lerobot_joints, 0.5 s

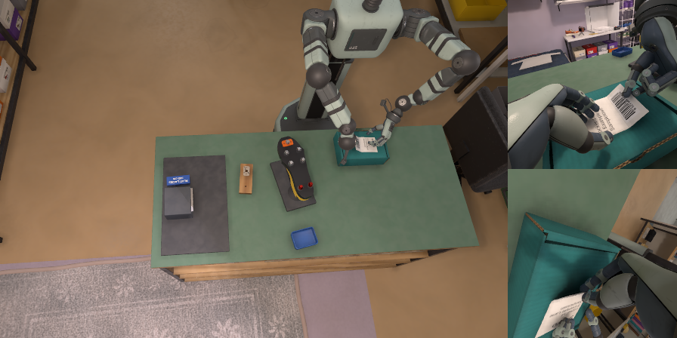R joints 104 10 42 74 27 -60 119, 474 -19 97, -2 79 -61, -78 -40 -49, 0, tips 5 34 104, 16 41 105, 5 38 53, -9 36 47. L joints 112 18 10 123 -36 37 -19, 450 55 97, 2 -66 -75, -100 0 -2, 34, tips 12 -16 104, 17 -62 106, 3 -62 106, -10 -61 101. Torso joints 814. Base. Camera 1153 -579 1492, -38 7 -92, 6 100 5
{"right_j1.pos": 103.8, "right_j2.pos": 10.1, "right_j3.pos": 41.7, "right_j4.pos": 74.0, "right_j5.pos": 27.2, "right_j6.pos": -60.2, "right_j7.pos": 119.4, "right_grip.pos": 0, "right_thumb_x.pos": 5.5, "right_thumb_y.pos": 34.1, "right_thumb_z.pos": 104.1, "right_index_x.pos": 15.7, "right_index_y.pos": 41.0, "right_index_z.pos": 105.0, "right_middle_x.pos": 5.1, "right_middle_y.pos": 37.6, "right_middle_z.pos": 52.6, "right_ring_x.pos": -8.7, "right_ring_y.pos": 35.9, "right_ring_z.pos": 47.3, "left_j1.pos": 112.5, "left_j2.pos": 18.4, "left_j3.pos": 10.0, "left_j4.pos": 122.5, "left_j5.pos": -35.9, "left_j6.pos": 37.1, "left_j7.pos": -19.1, "left_grip.pos": 42, "left_thumb_x.pos": 12.4, "left_thumb_y.pos": -16.2, "left_thumb_z.pos": 104.2, "left_index_x.pos": 17.5, "left_index_y.pos": -62.4, "left_index_z.pos": 105.7, "left_middle_x.pos": 3.4, "left_middle_y.pos": -62.4, "left_middle_z.pos": 105.7, "left_ring_x.pos": -9.8, "left_ring_y.pos": -61.3, "left_ring_z.pos": 101.0, "t1.pos": 814.0, "forward.pos": 0.0, "left.pos": 0.0, "turn_left.pos": 0.0}

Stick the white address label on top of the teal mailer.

{"right_j1.pos": 104.1, "right_j2.pos": 10.8, "right_j3.pos": 41.1, "right_j4.pos": 74.4, "right_j5.pos": 27.1, "right_j6.pos": -60.3, "right_j7.pos": 118.8, "right_grip.pos": 0, "right_thumb_x.pos": 5.4, "right_thumb_y.pos": 34.3, "right_thumb_z.pos": 104.1, "right_index_x.pos": 15.6, "right_index_y.pos": 41.6, "right_index_z.pos": 105.5, "right_middle_x.pos": 5.1, "right_middle_y.pos": 37.5, "right_middle_z.pos": 52.6, "right_ring_x.pos": -8.7, "right_ring_y.pos": 35.9, "right_ring_z.pos": 47.2, "left_j1.pos": 111.9, "left_j2.pos": 18.2, "left_j3.pos": 10.1, "left_j4.pos": 122.1, "left_j5.pos": -35.6, "left_j6.pos": 36.5, "left_j7.pos": -18.6, "left_grip.pos": 42, "left_thumb_x.pos": 12.6, "left_thumb_y.pos": -16.3, "left_thumb_z.pos": 104.6, "left_index_x.pos": 17.4, "left_index_y.pos": -62.4, "left_index_z.pos": 105.7, "left_middle_x.pos": 3.5, "left_middle_y.pos": -62.4, "left_middle_z.pos": 105.7, "left_ring_x.pos": -11.9, "left_ring_y.pos": -66.3, "left_ring_z.pos": 103.4, "t1.pos": 813.6, "forward.pos": 0.1, "left.pos": 0.0, "turn_left.pos": 0.0}
